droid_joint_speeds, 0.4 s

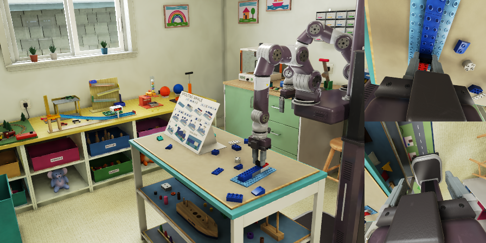R joints -30 23 28 109 0 20 30, 349 -21 165, 0 0 -100, 0 -100 0, 94. L joints 89 36 35 107 -1 2 12, 63 490 66, 0 0 -100, 99 17 0, 30. Torso joints 745. Base. Camera -952 1495 731, 82 -48 -31, -52 -85 -5

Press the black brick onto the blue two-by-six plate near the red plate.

[0.00, 0.00, 0.00, 0.00, 0.00, 0.00, 0.00, 0.00, 0.00, 0.02, 0.01, -0.01, 0.00, -0.01, 0.00, 1.00, 0.000, 0.000, 0.000, 0.000]
